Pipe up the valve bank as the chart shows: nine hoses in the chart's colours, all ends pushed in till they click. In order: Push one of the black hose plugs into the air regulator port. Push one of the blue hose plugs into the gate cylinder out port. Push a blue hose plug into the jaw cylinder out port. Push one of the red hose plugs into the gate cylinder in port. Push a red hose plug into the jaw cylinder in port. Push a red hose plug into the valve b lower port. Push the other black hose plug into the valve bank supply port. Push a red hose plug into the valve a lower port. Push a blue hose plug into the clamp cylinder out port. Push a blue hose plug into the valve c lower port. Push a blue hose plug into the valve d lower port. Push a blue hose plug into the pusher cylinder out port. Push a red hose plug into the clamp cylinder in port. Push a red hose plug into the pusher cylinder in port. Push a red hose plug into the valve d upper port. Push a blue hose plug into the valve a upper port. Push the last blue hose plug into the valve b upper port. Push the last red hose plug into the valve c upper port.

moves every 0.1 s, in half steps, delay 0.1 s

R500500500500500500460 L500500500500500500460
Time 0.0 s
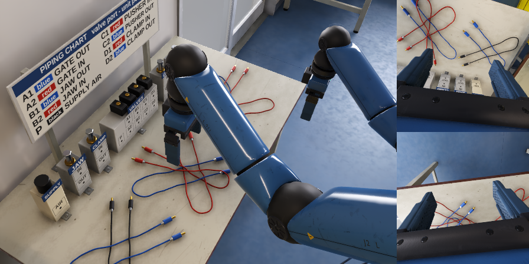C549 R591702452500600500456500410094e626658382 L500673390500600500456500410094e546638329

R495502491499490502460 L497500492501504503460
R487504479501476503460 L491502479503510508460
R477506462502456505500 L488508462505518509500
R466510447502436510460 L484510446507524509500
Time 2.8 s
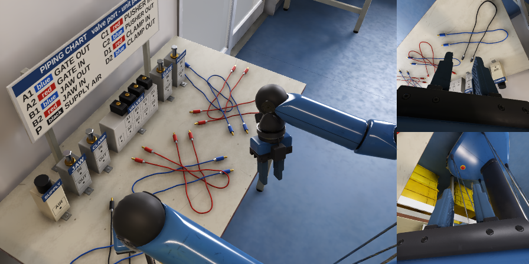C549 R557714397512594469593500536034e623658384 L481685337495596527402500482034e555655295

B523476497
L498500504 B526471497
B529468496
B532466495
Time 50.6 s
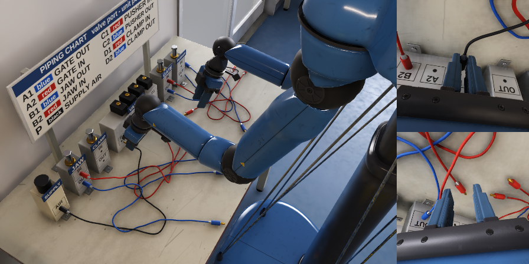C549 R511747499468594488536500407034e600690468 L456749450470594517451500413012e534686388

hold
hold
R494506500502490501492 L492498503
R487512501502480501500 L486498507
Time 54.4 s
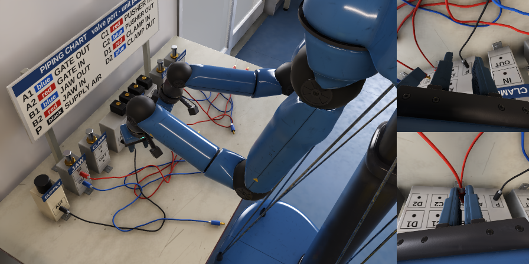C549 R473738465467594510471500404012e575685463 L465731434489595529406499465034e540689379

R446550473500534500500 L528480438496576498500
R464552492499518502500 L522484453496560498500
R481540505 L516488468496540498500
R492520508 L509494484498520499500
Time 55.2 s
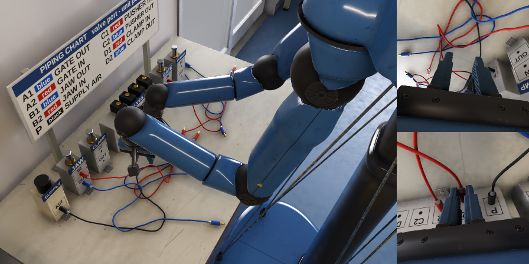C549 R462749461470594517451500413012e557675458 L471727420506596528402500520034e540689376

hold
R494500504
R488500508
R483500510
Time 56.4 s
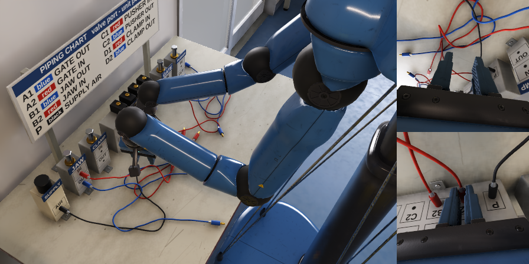C549 R458750463471594516451500413012e550669459 L472726420505596528402500520034e540689376

R497496501501500503500
R500498500
hold
hold
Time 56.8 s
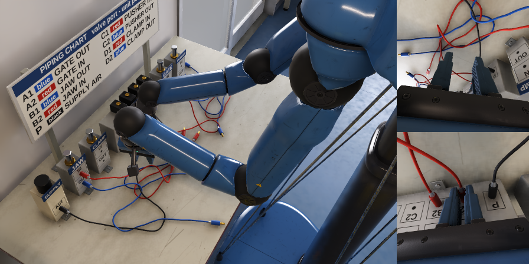C549 R458750463471594516451500413012e551671459 L471727420506596528402500520034e540690376

R497498501502500501522
hold
hold
hold
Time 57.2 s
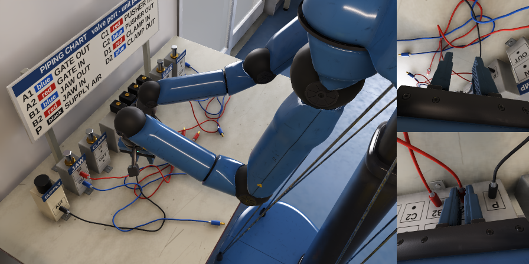C549 R458750463471594517451500413012e551670459 L471727420506596528402500520034e540690376

hold
hold
R503500499
hold
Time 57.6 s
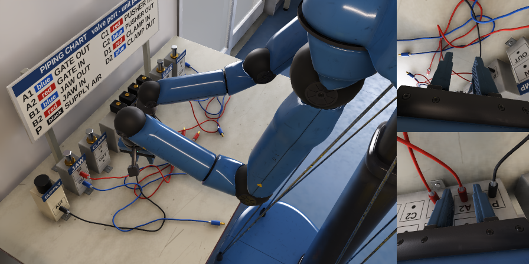C549 R457749463470594517451500413034e551670459 L471727420506596528402500520034e540690376

R503496499 L504500502500504500500
R509480495 L518504510500516500500
R520462493 L537510520500534500500
R540444502 L560516532503556499500
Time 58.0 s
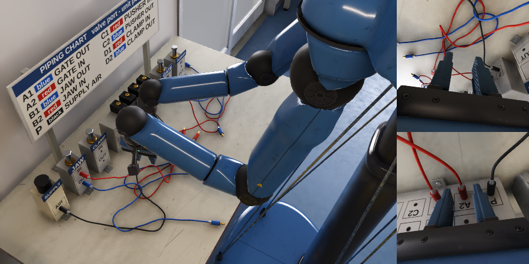C549 R459746463470594517451500413034e553672459 L474727422508596527404500529034e541690376

R560434518498500499500 L581520540503572499500
R571446547497498497500 L588524543503580499500
R575464570498498495500 L589524546500582500500
R575474581498498495500 L587524545499582502500
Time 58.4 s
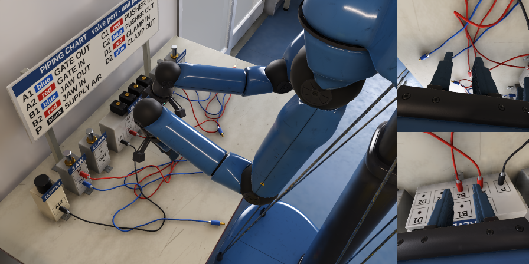C549 R472734469471594515452500412034e567681462 L491732431522596519435500576034e544690376

R572478582498498495500 L586528542500580500500
R570478581498498495500 L584538542502568496500
R566478575500498496500 L580548542502552494500
R553484559500498496500 L560546532501528492500
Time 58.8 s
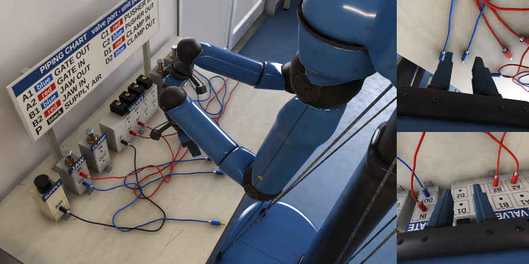C549 R487729487474596513454499411034e580686467 L511740441530595504486500599034e547690379

R536490539 L535536519501508492500
R518494520 L516520509
hold
hold
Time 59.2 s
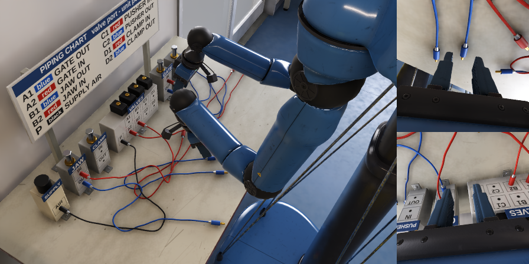C549 R494726494475596512454500411034e585688469 L518747444534594502494500600034e547690380

hold
L506516502
L512534503500498500500
L513540501
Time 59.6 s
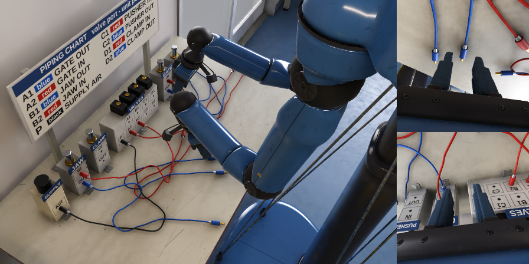C549 R494727494475596513454500411034e585688469 L519749445534594502493500600034e547690380

L512538503500498500500
L508530501
R500500500 L504520500
L503510499
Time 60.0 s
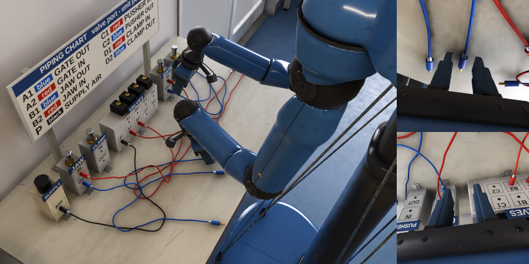C549 R494727494475596513454500411034e585688469 L521757445534594503492500600034e548690380

hold
L500500500
L500500500500500500473
hold
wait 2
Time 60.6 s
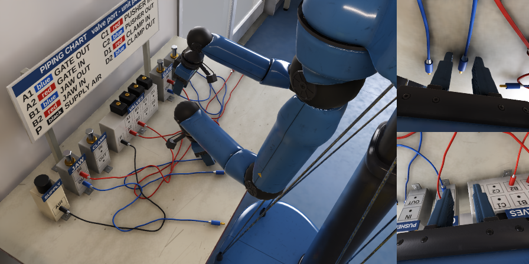C549 R494727494475596513454500411034e585688469 L521758445534594503492500600034e548690380

hold
hold
hold
hold
L500476500
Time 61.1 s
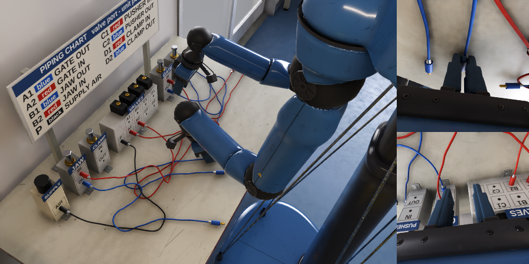C549 R494727494475596513454500411034e585688469 L521758445534594503492500600012e548690380

L498452499500496500500
L486430496500484500500
L472418495501470498500
L451438493501450498500
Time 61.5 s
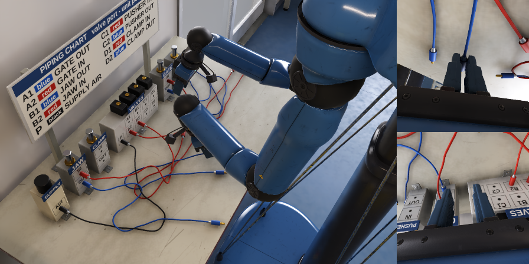C549 R494727494475596513454500411034e585688469 L519748445533594505486500599012e549690378

L436468488498432499500
L427482487498422499500
L426486486500422500500
L424488484499422502500
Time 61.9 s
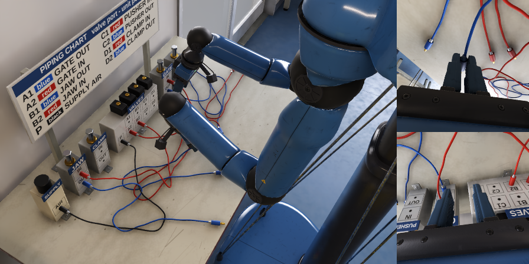C549 R494727494475596513454500411034e585688469 L506739442528594520442500581012e548690376

L424486484499422502500
L424486484499422502500
L423486483500422500500
L423488483500424500500
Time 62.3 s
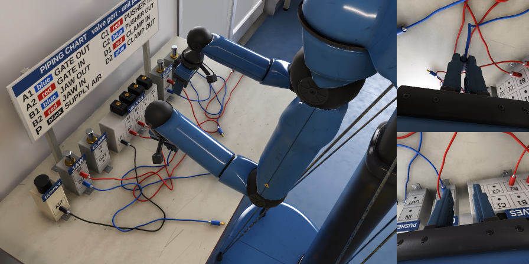C549 R494727494475596513454500411034e585688469 L487735438509594533403500526012e547691375

L423488481499424502500
L424486479499422502500
L424484479500422500500
L422486479500422500500
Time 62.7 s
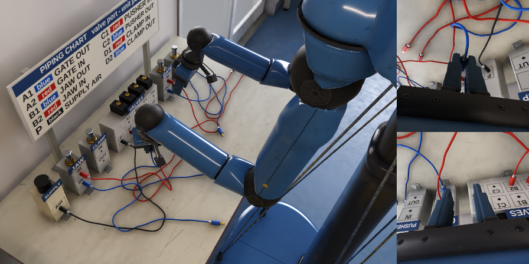C549 R494727494475596513454500411034e585688469 L472733434491594533403500475012e546690375

L423490477499422502500
L424504479499426502500
L429524483500432500500
L444556494500456500500
